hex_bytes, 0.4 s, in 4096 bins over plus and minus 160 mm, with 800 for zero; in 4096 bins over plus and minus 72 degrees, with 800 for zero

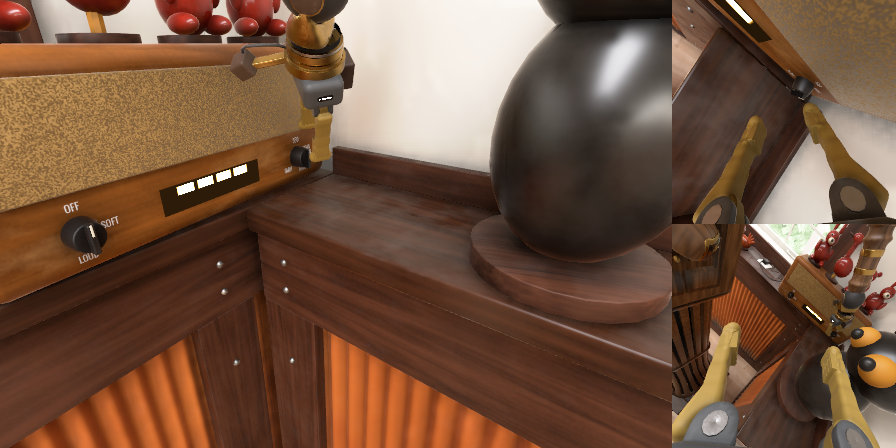R 234 -53 116, -87 39 30, 19 -29 94, 100. L -32 114 534, -6 82 57, -30 -56 77, 48. Camera 215, 0 43 90, 100 1 0

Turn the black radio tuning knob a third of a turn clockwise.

80080080080080080000074C87A82F7A67B2999843
